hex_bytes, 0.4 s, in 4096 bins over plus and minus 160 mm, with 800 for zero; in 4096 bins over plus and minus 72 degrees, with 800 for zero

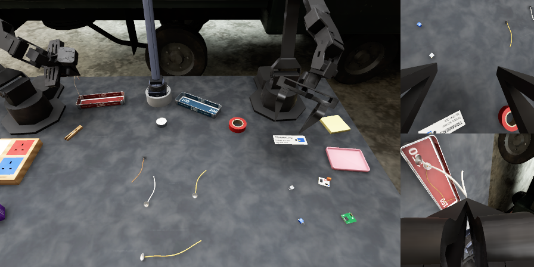R -435 469 726, 32 77 55, 2 -59 81, 0. L 233 439 446, -38 82 -43, -88 -16 45, 66. Camera 614, 0 73 68, 100 0 0

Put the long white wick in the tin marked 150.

7B26F1A1C7FB8077E8FFF800800800800800800000
